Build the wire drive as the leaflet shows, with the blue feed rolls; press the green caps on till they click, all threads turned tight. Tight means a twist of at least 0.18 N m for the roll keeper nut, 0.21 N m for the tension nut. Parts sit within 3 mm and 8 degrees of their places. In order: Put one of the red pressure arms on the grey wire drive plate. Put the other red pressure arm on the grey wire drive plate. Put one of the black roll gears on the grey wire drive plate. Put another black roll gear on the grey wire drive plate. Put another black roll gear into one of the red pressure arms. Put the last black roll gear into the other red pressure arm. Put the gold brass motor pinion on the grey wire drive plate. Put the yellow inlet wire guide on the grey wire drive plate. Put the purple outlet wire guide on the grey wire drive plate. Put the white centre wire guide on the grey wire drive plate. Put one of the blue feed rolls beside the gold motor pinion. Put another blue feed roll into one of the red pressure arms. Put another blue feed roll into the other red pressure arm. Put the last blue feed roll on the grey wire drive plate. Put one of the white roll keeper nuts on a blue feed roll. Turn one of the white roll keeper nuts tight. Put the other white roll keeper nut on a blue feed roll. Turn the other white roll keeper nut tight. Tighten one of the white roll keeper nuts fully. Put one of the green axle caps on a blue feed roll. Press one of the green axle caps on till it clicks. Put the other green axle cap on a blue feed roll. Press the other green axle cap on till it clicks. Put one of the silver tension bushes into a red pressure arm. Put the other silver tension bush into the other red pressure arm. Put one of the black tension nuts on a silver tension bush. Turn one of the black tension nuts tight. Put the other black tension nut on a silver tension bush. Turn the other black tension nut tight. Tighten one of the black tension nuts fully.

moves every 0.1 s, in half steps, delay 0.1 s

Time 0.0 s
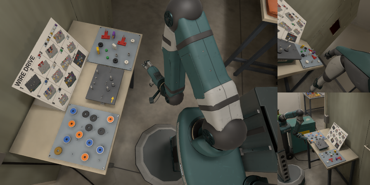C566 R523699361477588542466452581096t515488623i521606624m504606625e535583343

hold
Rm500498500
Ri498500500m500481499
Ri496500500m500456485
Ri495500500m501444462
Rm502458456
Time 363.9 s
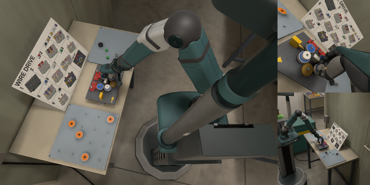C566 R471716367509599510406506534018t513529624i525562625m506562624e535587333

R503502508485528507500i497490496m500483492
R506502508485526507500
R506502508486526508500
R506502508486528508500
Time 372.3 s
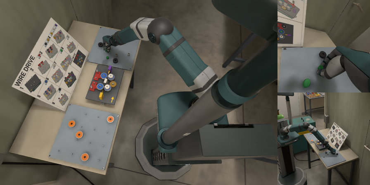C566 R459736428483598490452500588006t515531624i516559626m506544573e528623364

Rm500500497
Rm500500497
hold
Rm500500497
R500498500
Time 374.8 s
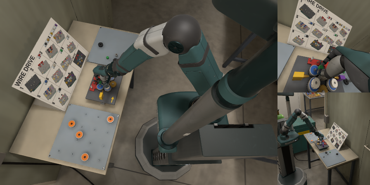C566 R459712355488598485422500562005t515531624i516559626m506544565e533586328

hold
hold
R499502498502496499500
R496504501503492495500
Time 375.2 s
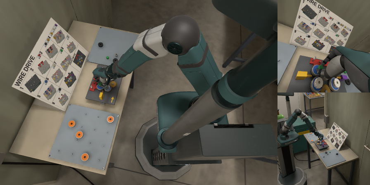C566 R459712353488598484422500562005t515531624i516559626m506544565e533587328

R496506501503492495500
R497508500
R500508500
R500508500
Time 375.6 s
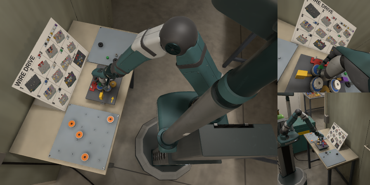C566 R458714353491599486419501559005t515531624i516559626m506544565e532588328

R500510500
R500512500
R500510500
Rt501506499i501494499
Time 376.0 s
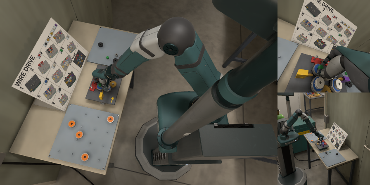C566 R458716353491599486419501559005t515531624i516559626m506544565e530589329

Rt501505499i501495499m500500501
Rm500500502
Rt501506498m500500503
Rt500503499i500497499m500500501
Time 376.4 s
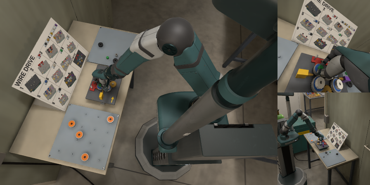C566 R458716354491599486419501559005t516531625i516559626m506544565e530589329

Rt499500500i499500500m500500498
Rt500498500i500502500m500500498
Rt500496500i500504500
Rt500494500i499508499m500500502
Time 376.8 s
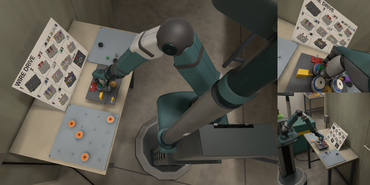C566 R458716354491599486419501559007t515530625i515560627m507544565e530589329

Rt500496500i500506499m500498504
Rt500501500i500503499m500498504
Rm500498504
Ri500499500m500500502
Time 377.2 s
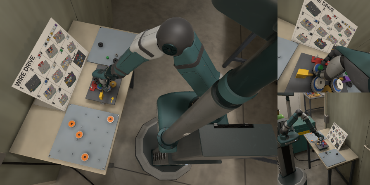C566 R458716354491599486419501559014t515525625i515566626m507543568e530589329

Rm500500502
Rm500500502
Rm500500502
Rm500501502
R500492500
R500474500
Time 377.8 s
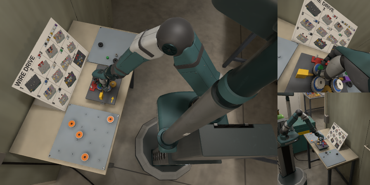C566 R458716354491599486419501559011t516528625i516566625m507542573e530589329

R504472499503496498500m499501501
R512486498508490497500
R509500498508490497500
R504504499504494499500
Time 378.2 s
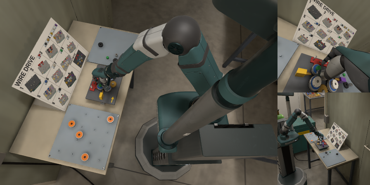C566 R459712353493599489416500555011t516528625i516566625m506543574e533586328

hold
hold
Rt500506500i500495500
hold
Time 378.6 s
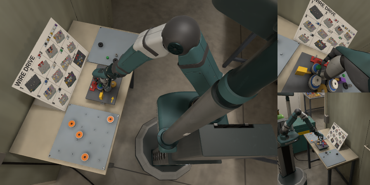C566 R460712353493599490415500553011t516528625i516566625m506543574e533586328

Rt499506500i500495500
Rt499505500i500494500
Rt499505500i500495500
Rt500505500i501494500
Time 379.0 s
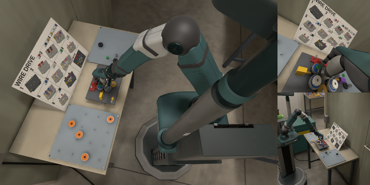C566 R460712353493599490415500553001t515535625i516559626m506543574e533586328

Rt500506500i501494500
Rt500506500i501494500
R500500500t501506498i501494498
R500504500t502519492i503481492m501500498
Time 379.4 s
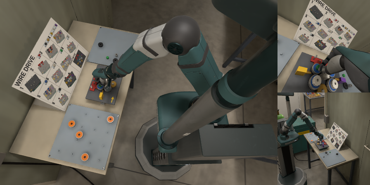C566 R460712353493599490415500553000t515541625i517554626m506543574e533586328

R500510500t502521491i503480491m501500497
R500512500t500503500i499500500m500500497
R502514499t500501500i498503501m500500497
R502520499t503521491i502483492m500500499
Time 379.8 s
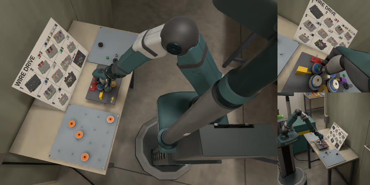C566 R459713353493599490415499553000t514540625i518550625m506543571e532587328

R501524502t505533484i506472485m500500498
R504528502t506539478i507467479m500500497
R506532501t508541477i507466478
Rt505506499i500501500m500501498
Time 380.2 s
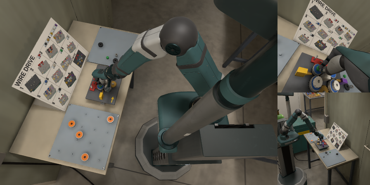C566 R459714353492599491416498553000t508546622i518541622m506543568e531588328

Rt507490505i497516507m500500501
Rt507492505i497514506m500499503
Rt512530481i505478483m500499501
Rt508493504i498513506
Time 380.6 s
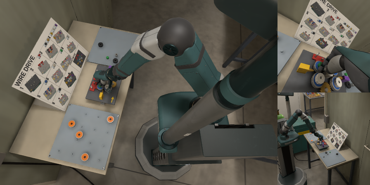C566 R460717353493599490415500553000t507551621i519537620m506544569e530589329

R497502502t512530481i505478483m500500498
R497488500t512528482m500500497
R497476500t512529481
R500466500t512525484i504485488m500500498
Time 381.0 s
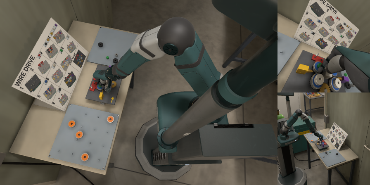C566 R460716353493599490415500553000t508556618i520531616m506546567e530589329

R502466499t507486507i496521510m500497500
R500478500t507486507i496520510m500497503
Ri497518508m500497505
R500500500t507492504i498511504m500499505
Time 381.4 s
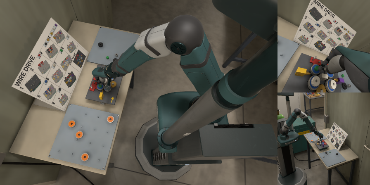C566 R460710353493599490415500553000t508551621i519540621m506545568e534585327

Rm500499504
R501500502t507493503m500500502
R502492519500504500500t506491503i498513504m500500502
R505484542500510500500t505484503i498520505
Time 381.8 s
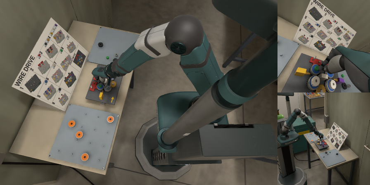C566 R460710354493599490416500554000t508549622i519541622m506544572e534585327

R511486568498516501500t505478503i498524504m500500502
R512496590498520501500t505479502i499525503
R513508600500520500500t504487501
R514514604500520500500i500506500
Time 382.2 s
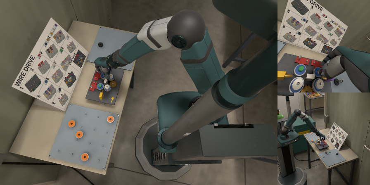C566 R461708370492599490423500564010t512529624i517564625m506544574e536585332

R518518606500522500500
R518522606500520503500
R515528603501518502500t501500500
R516534600500518500500i499500500
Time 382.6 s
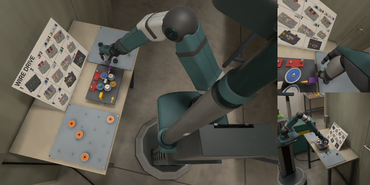C566 R464712389490599490433500574015t514525625i517568625m506544574e535591342

R516538587501516502500
R514540573501512502500t501500500i499500500
R510540551501508502500i499500500
R506540531501506502500
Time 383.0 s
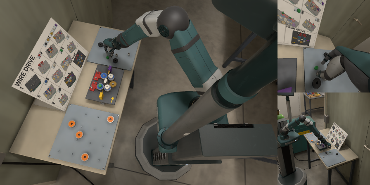C566 R466721409488599491442500582015t515526625i516568625m506544574e533601353

R505528516
hold
hold
R502498499500500500500
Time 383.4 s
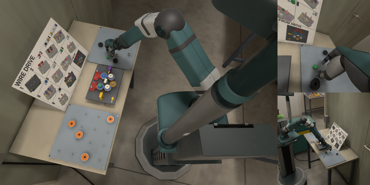C566 R467726412488599492444500583015t515526625i516568625m506544574e532605356

R500500500
R491514502
R480530503500498500500
R475536504
R482536504500498500500
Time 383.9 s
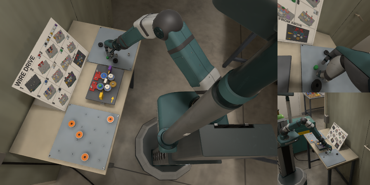C566 R465729413488599492443500582015t515526625i516568625m506544574e530609357

R491530502
R497524500
R500514500
hold
